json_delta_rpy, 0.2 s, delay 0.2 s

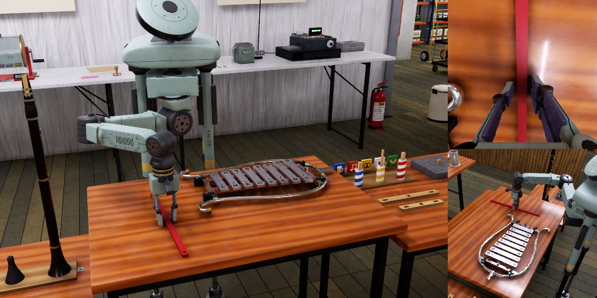R 702 -24 22, 0 0 -100, 28 -96 0, 33. Base. Camera 1964 75 719, -93 6 -35, 8 100 -2

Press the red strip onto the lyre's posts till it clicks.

{"arm": {"grip": 0.06}}
